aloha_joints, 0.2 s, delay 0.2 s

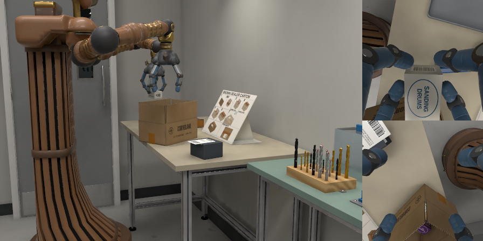R joints 79 95 -74 131 105 -99 -73, 479 -362 329, 0 0 -100, -61 80 0, 132, tips 0 -76 179, 75 0 179, 0 76 179, -75 0 179. L joints 56 102 -88 135 103 -100 -31, 454 262 269, -11 27 -96, 34 91 22, 56, tips 0 35 175, 30 0 174, 7 -41 177, -44 7 178. Torso joints 371. Base. Camera 285 -2208 467, 14 98 -16, 99 -14 0
[0.977, 1.785, -1.534, 2.355, 1.802, -1.738, -0.534, 0.29, 0.000, 0.035, 0.175, 0.030, 0.000, 0.174, 0.007, -0.041, 0.177, -0.044, 0.007, 0.178, 1.372, 1.656, -1.283, 2.291, 1.827, -1.729, -1.270, 0.67, 0.000, -0.076, 0.179, 0.075, 0.000, 0.179, 0.000, 0.076, 0.179, -0.075, 0.000, 0.179, 0.371, 0.000, 0.000, 0.000]

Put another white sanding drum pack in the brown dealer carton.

[0.748, 1.841, -1.494, 2.240, 1.949, -1.719, -0.308, 0.21, 0.000, 0.036, 0.175, 0.032, 0.000, 0.175, 0.000, -0.032, 0.174, -0.034, 0.000, 0.175, 1.373, 1.656, -1.281, 2.291, 1.829, -1.729, -1.271, 0.68, 0.000, -0.075, 0.179, 0.075, 0.000, 0.179, 0.000, 0.076, 0.179, -0.076, 0.000, 0.179, 0.370, 0.000, 0.000, 0.000]
